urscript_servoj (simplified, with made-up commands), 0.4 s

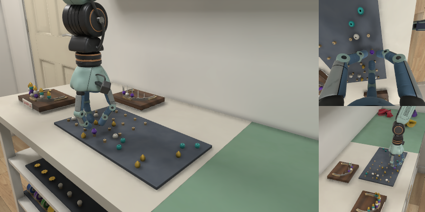R joints -9 27 127 -3 18 -126, 363 62 54, 1 1 -100, -74 68 0, 23, tips 0 -20 146, 17 10 147, -17 10 147. Torso joints 286. Base. Camera 57 -415 303, 72 60 -35, 65 -76 4
servoj([-0.1555, 0.4733, 2.2235, -0.0453, 0.3109, -2.2014])
rq_move(213)
set_thumb([0.000, -0.020, 0.146])
set_index([0.017, 0.010, 0.147])
set_middle([-0.017, 0.010, 0.147])
set_torso([0.286])
set_base([0.000, 0.000, 0.0000])

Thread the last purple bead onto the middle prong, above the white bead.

servoj([-0.1570, 0.4823, 2.2215, -0.0497, 0.3055, -2.1939])
set_index([0.017, 0.010, 0.146])
set_middle([-0.017, 0.010, 0.146])
set_base([0.000, 0.000, -0.0001])
